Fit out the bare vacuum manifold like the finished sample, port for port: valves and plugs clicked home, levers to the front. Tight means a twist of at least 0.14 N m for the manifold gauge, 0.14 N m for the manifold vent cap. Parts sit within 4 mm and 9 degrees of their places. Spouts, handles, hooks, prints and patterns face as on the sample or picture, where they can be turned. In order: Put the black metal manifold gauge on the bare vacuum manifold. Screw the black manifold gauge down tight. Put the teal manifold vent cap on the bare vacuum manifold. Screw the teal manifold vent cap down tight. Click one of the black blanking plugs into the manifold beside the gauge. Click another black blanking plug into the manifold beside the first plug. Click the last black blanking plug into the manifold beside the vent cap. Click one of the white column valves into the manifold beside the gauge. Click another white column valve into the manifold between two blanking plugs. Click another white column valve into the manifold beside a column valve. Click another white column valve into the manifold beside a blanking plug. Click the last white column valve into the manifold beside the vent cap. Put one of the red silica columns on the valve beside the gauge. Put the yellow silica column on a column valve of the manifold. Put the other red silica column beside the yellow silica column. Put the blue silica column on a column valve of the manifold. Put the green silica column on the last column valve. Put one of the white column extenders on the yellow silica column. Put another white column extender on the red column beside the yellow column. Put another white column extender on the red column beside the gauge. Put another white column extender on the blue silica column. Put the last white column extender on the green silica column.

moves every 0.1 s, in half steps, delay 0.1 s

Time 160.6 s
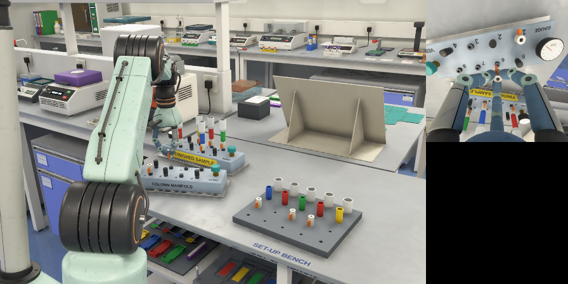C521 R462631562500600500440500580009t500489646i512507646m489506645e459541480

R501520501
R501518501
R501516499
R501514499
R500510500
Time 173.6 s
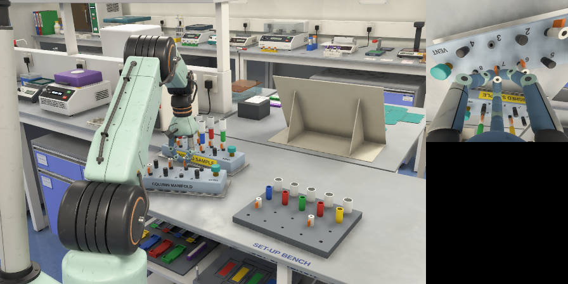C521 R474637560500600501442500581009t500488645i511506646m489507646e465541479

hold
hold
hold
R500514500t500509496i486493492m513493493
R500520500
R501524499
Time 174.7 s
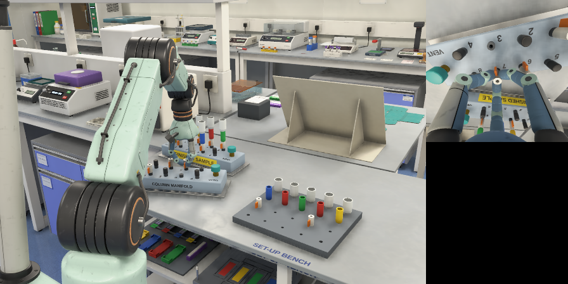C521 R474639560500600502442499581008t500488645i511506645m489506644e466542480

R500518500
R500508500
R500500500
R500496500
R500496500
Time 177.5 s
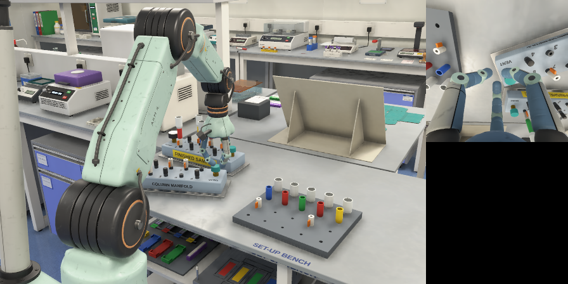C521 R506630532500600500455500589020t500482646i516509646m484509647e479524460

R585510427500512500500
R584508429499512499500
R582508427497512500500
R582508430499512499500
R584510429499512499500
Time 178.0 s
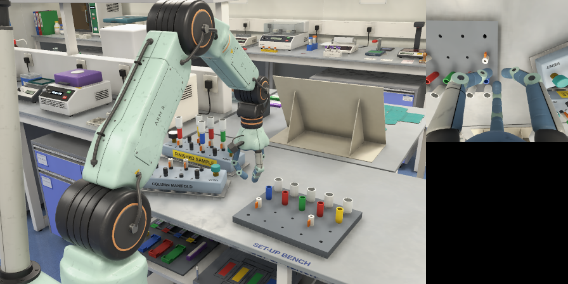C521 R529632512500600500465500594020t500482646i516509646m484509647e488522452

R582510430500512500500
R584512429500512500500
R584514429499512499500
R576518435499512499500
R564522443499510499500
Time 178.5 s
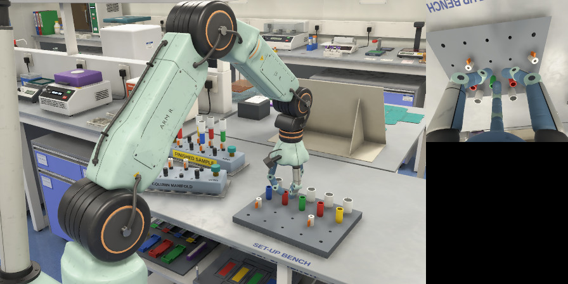C521 R551636493500600500476500597020t500482646i516509646m484509647e498524446

R546522459499506499500
R527520476
R512516489
R504508499
hold
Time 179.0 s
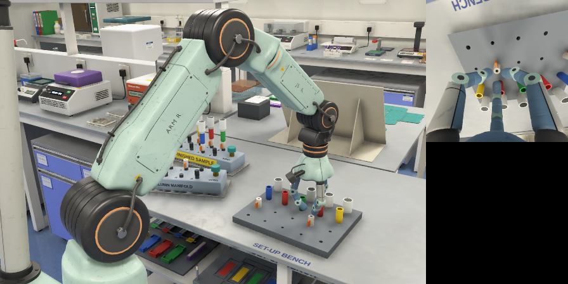C521 R560641485500600500480500598020t500482646i516509646m484509647e503526445

R499502501
hold
hold
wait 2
R500510500500502500500
R500520500
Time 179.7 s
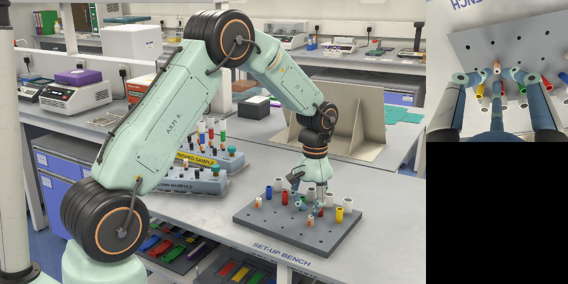C521 R560641485500600500480500598020t500482646i516509646m484509647e503527445

R497524500
R499524501
R500520500
R500514500
hold
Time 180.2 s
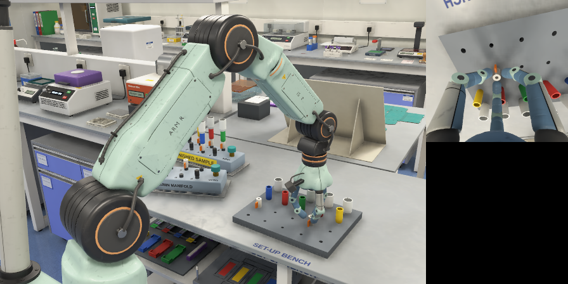C521 R560647485500600500481500598020t500482646i516509646m484509647e505529447

hold
hold
Rt500505500i497498501m505497500
hold
Rt500505500i496498500m505497500
Rt500505500i495497500m505497500
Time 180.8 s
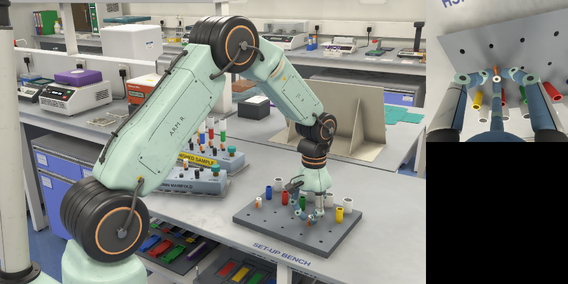C521 R560648485500600500481500598013t500486647i513508647m487507647e505529447

Rt500501500i499499499m502499499
Rt500504498i494496497m507496496
Rt500508495i489494493m512493492
Rt500511494i485492491m514492491
R500494500
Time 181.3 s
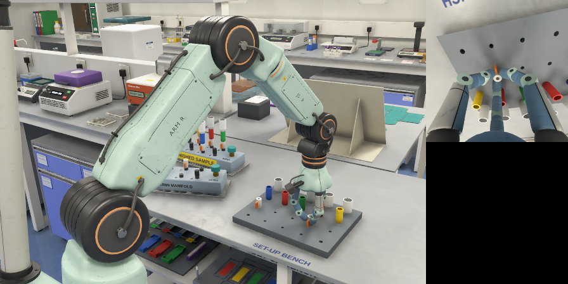C521 R560648485500600500481500598009t500488646i512507647m489506646e505529447

R500484500
R494476505t500509495m513494493
R479470513500498500500
R459468529500494500500
R438470542500492500500
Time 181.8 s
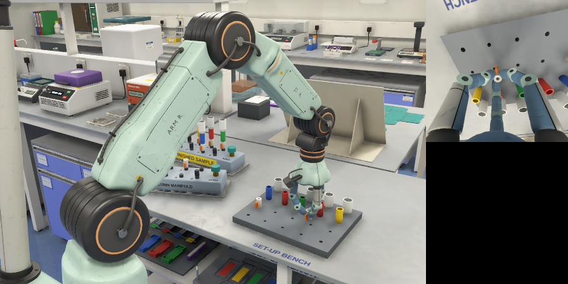C521 R557642487500600500480500598009t500488646i512507646m489505646e501525446

R422472553500488500500
R416476559500486500500
R410480561500486503500
R408482562500488503500
R411484560500488500500i487491492m514495493
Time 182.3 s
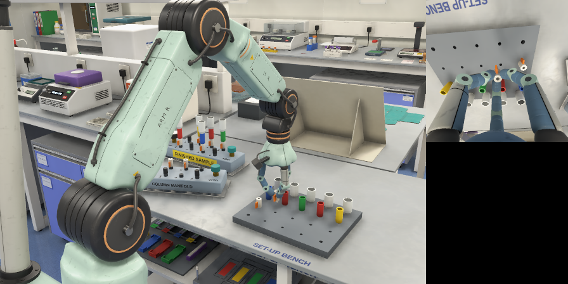C521 R535635502500600500468500595009t500488646i512507646m489505646e488520450

R410484561500486500500
R411484560501486501500
R413484561501486501500
R413484561501486501500
R411486560500488503500
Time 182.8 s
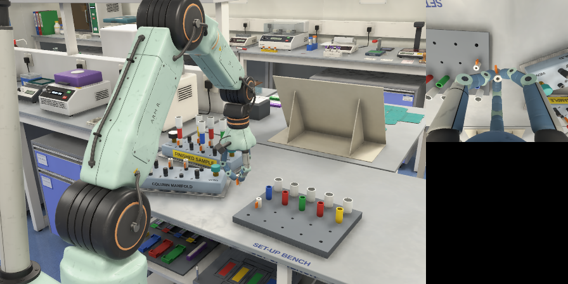C521 R511631519501600500457500590009t500488646i512506646m490506646e478520455

R410484561500486503500
R411484563501486501500
R410486561500486500500
R410490561500486500500
R417494557501488501500
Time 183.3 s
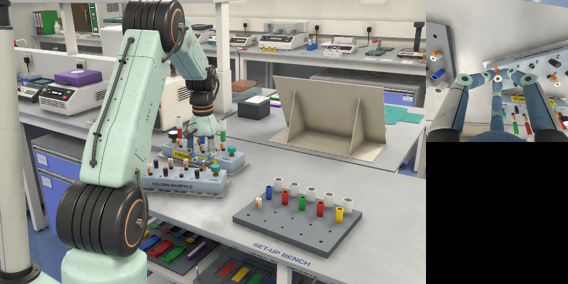C521 R486627536501600499445501584009t500488646i512506646m490506646e469523463

R429502550501490501500
R447508536501492501500
R466512522
R487512509
R497508503
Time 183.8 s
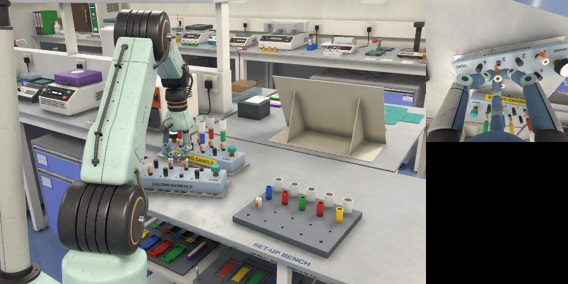C521 R471628546500600500440500580009t500488646i512506646m490506646e464528469

hold
R500502500
hold
hold
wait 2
R501508501500502500500
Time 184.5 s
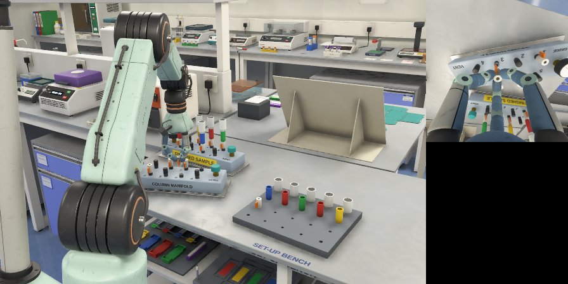C521 R471629546500600500440500580009t500488646i512506646m490506646e464528469

R501518501500504500500
R501522501500504500500
R501522501
R500518500i486493492m513495493
R500516500
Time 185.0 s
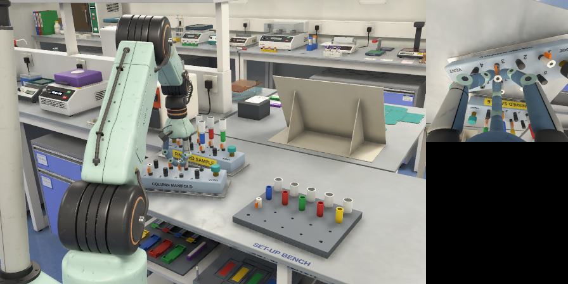C521 R471634547500600500442500581009t500488646i512506646m490506646e465530471

R500514500
R500512500
R500510500
R500510500
hold
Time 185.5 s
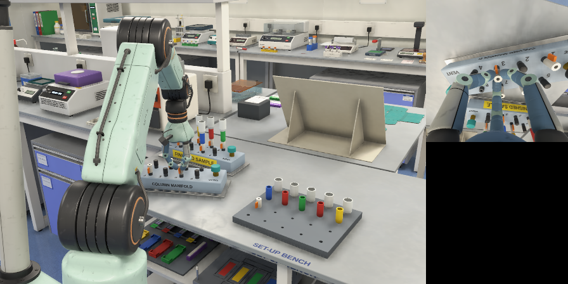C521 R471637547500600500442500581008t500489645i512507646m490506646e465531472

hold
R501514499i485491491m514494492
R501522499
R501524499
R501528499
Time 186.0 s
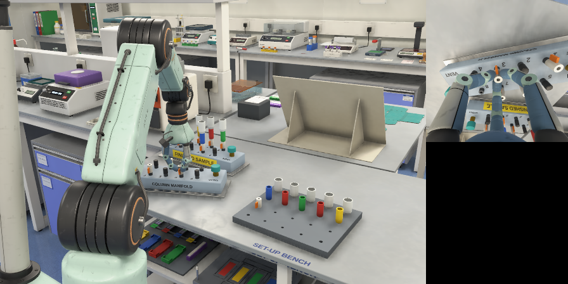C521 R471639547500600500442500581008t500489645i512507646m491505645e465532472

R500526500
R500528500t500510495m513493492
R500530500
hold
R500520500
R500510500
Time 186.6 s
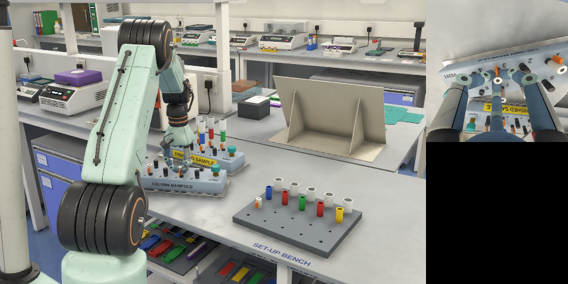C521 R472639547500600501442499581007t500489645i512506645m491505644e465532473

R500502500
R500496500
R500496500
hold
hold
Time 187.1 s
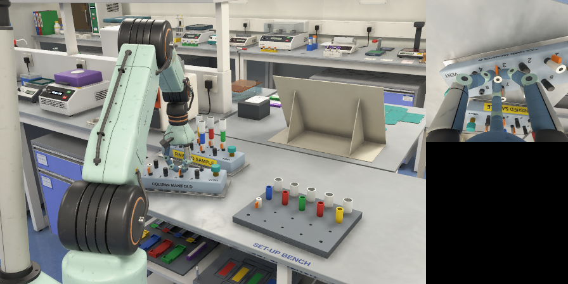C521 R472639547500600500442500581009t500488646i513507646m490505646e465532472

hold
Rt500508497i488493494m511494495
Rt500503499i496498498m504498498
Rt500499500i501501500m499501500
Rt500497500i503502500m497502500
Rt500497499m498501499
hold
Rm498501500
Rt500498501m497502501
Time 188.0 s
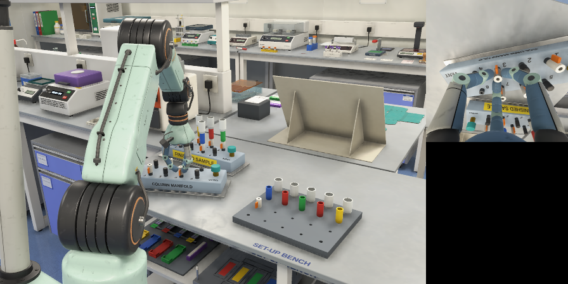C521 R472638547500600500442500581016t500484645i516509646m487507645e465532472

R500498500t500498501
R500488500t500498501
R500478500m499501501
R501468499
R504464496
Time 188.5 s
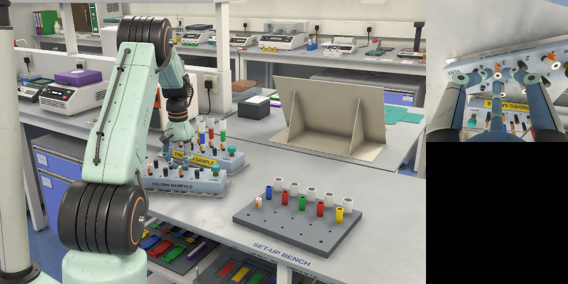C521 R472633547500600500442500581019t500482646i516509646m484509646e465530471

R521470487500504500500
R540478475500508500500
R562486461500512500500
R577492451500516500500
R583498445500518500500
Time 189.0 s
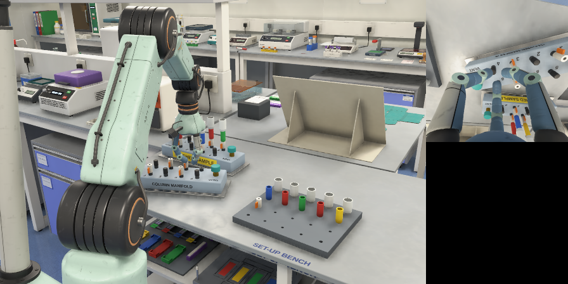C521 R484628539500600501449499586019t500482646i516509646m484509647e470524464

R587502444499520499500
R587504444499520499500
R588506446499520499500
R587508444500518500500
R585512446500518500500
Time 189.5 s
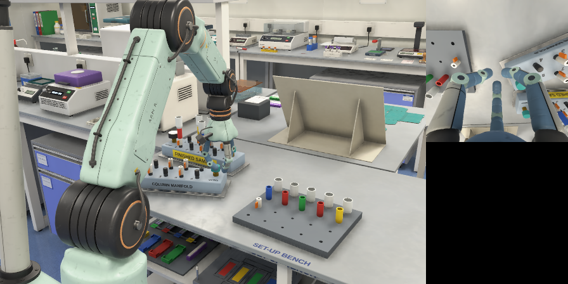C521 R508630523500600501465499594019t500482646i516509646m484509647e478520456

R584518447499520499500
R580526448499518499500
R566534457499514499500
R549538470499510499500
R526534485
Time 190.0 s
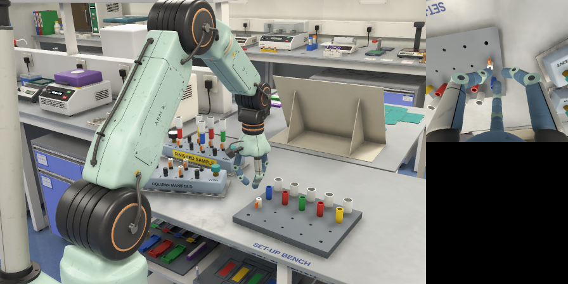C521 R527637511500600500479500598019t500482646i516509646m484509647e487523454

R510526494500502500500
R503516497
hold
R500500500
hold
hold
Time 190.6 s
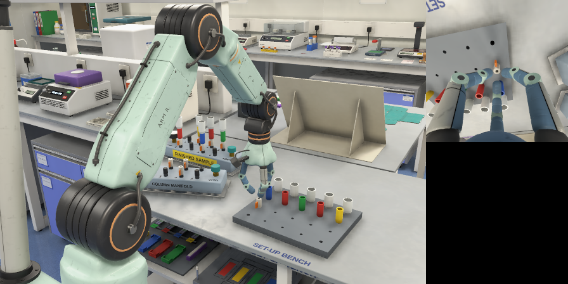C521 R528641510500600500480500598019t500482646i516509646m484509647e489524455

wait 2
R500510500
R501522499
R501526499500502500500
R500524500
R500520500
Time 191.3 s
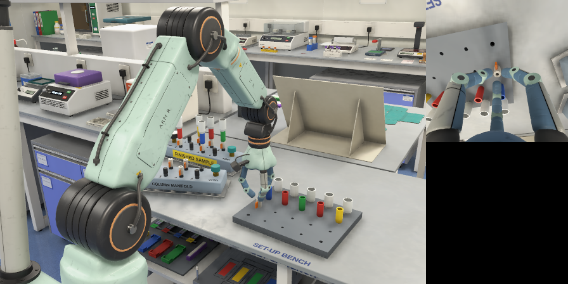C521 R529645510500600500481500598019t500482646i516509646m484509647e490526456

R500514500
R500508500
hold
hold
hold
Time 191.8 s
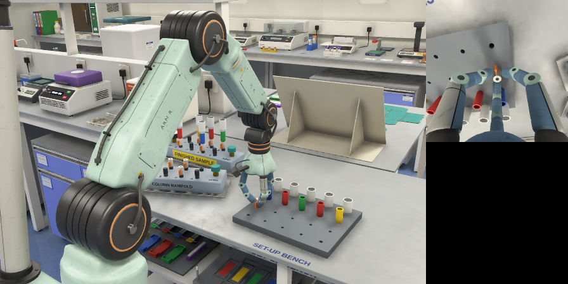C521 R528648510500600500481500598019t500482646i516509646m484509647e491527457

Rt500504500i496498500m504498500
hold
Rt500504500i496498500m504498500
Rt500504500i496498500m505497500
Rt500501500i499500500m501499500
Rt500503498i495497497m506497496
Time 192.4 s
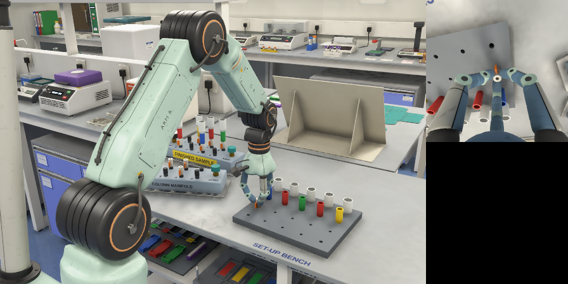C521 R528648510500600500481500598012t500486647i512507647m488507648e491527457

Rt500507496i489494494m511494493
Rt500510494i486492491m514492491
R500494500t500510495i487493492m513493493
R500484500
R499470501t500509496
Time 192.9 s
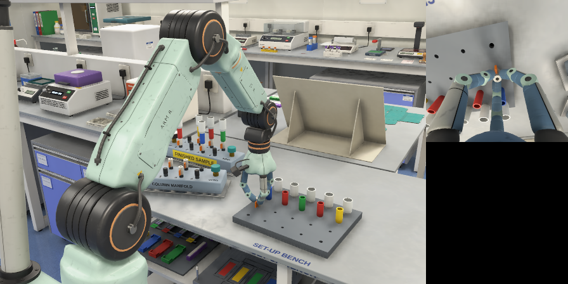C521 R528646510500600500481500598009t500488645i511506646m489506646e490526457

R497456505
R485450516500496500500
R467450535500490500500
R450456555500484500500
R439466567500480500500
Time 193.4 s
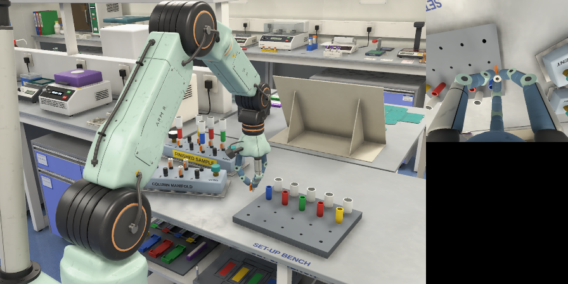C521 R522634517500600500474500597009t500488646i511506646m489506646e485523455

R439474570500480500500
R441480566500482500500
R448486556500484500500
R462490542501488501500
R465492539501488501500
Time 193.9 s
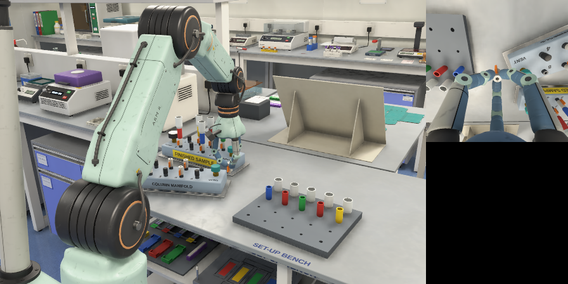C521 R508629533501600500459500591009t500488646i511506646m489506646e479525462

R459492547500486500500
R447492558500484500500
R436492570501480501500
R436494570501480501500
R442502562500482500500
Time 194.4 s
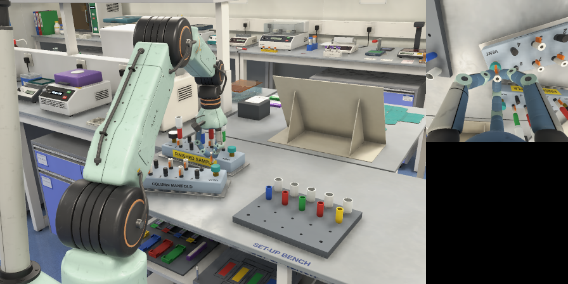C521 R492626551500600500444500583009t500488646i511506646m489506646e473532471

R458508546500486500500
R476514527
R491514511501498501500
R498508504
hold
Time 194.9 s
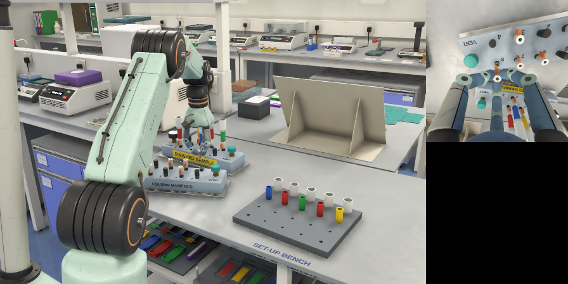C521 R487629557500600500440500580009t500488646i511506646m489506646e471538476

Ri487492493m513495493
hold
hold
hold
hold
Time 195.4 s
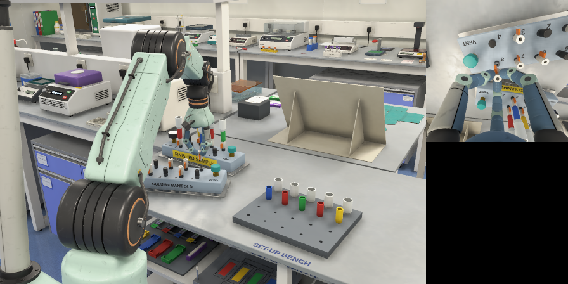C521 R487629557500600500440500580009t500488646i512506646m490507646e471538476

R500510500500502500500
R501518501500504500500
R501522501
R501520501
R500518500
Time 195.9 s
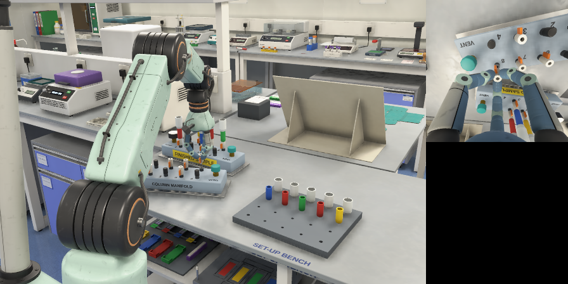C521 R487633557500600500441500581009t500488646i512506646m490507646e471540477

R500516500i486493492m512493493
R500514500
R500510500
R500510500
R500510500
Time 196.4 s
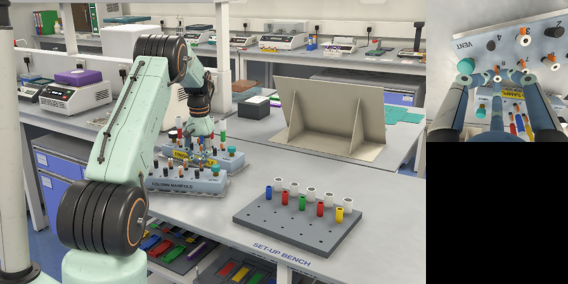C521 R487637557500600500441500581009t500488646i512506646m490506646e471541478

R500508500
R500508500
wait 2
R500514500i485493491
R500522500
R500526500
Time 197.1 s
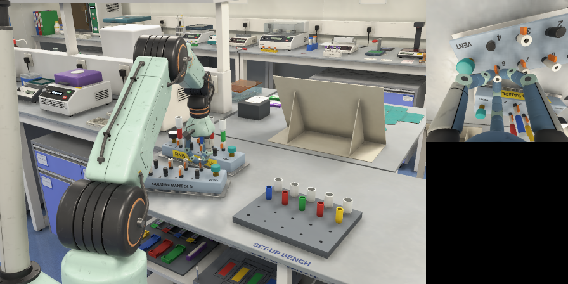C521 R487637557500600501441499581008t500488646i511506646m489506646e471541478

R500530500
R500530500t501509495i486492492m514494492
R501528499
R500528500
hold
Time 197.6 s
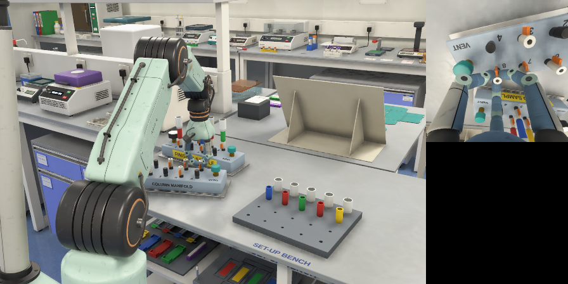C521 R487639557500600501441499581008t500488645i511506645m490505644e472542479

R500518500
R501508499
R500502500
R500496500
R500494500
Rm514493492
